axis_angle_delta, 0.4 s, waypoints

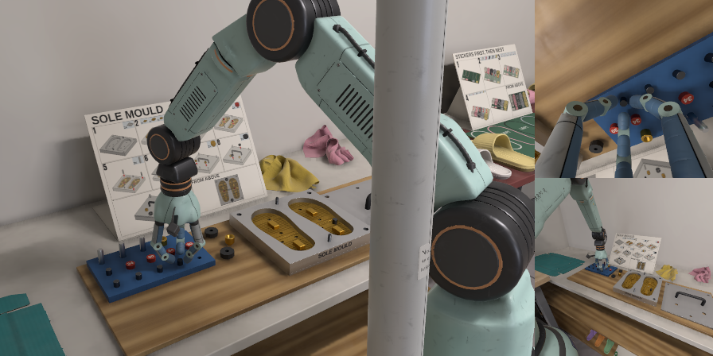R 507 160 52, 1 0 -100, 87 49 1, 21, tips 0 -19 147, 16 9 146, -16 9 147. Base. Camera -297 527 657, 73 -53 -44, -58 -82 3

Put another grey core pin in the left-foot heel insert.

position: 0.0 0.0 -1.0; gripper: 0.8; thumb: 0.0 0.8 0.0; index: -0.5 -0.3 0.0; middle: 0.6 -0.4 0.0
base: 0.0 0.0 0.0
